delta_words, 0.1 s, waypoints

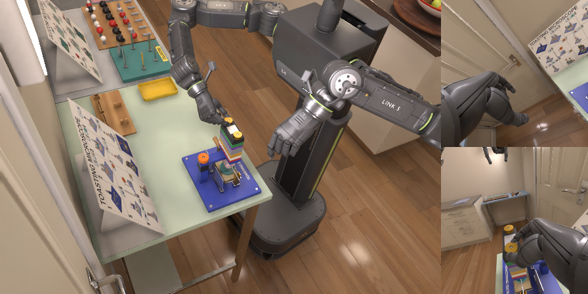R 74 802 789, 76 65 -4, -5 0 -100, 9, tips 11 25 104, 14 56 106, 6 38 53, -9 35 47, -18 35 43. L 183 626 529, 0 100 0, 84 0 55, 33, tips 13 -8 105, 12 -70 105, 5 -37 62, -9 -34 56, -18 -33 50. Base. Camera 1046, 5 76 64, 100 -6 0

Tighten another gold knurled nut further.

R down 2 cw 5 close 9t508534483i505463480m500500500r500499501l500500500 L left 1 near 1 tipaway 0 close 1t500500500i500500500m500500500r500500500l501500499 B500500500
